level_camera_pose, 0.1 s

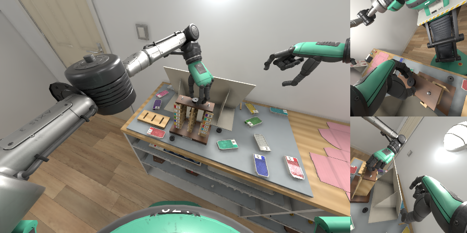R 339 199 368, -22 93 28, -60 -35 72, 41, tips 15 9 117, 15 86 118, 6 44 75, -10 40 66, -22 39 59. L 86 308 383, -1 100 0, -54 0 84, 32, tips 15 -23 124, 24 -70 125, 6 -71 125, -10 -41 64, -21 -38 57. Base. Head 0 45. Camera 539, 0 74 67, 100 0 0
R585550342478593528440465572041t500500500i500500500m500500500r500500500l500500500 L522577346499600500446500584032t500500500i500500500m500500500r500500500l500500500 B500500500 E500500

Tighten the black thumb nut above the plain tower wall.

Rt500499500l500500499 L521577346499600500429499570032i500499500m500499500r500500501l501500501
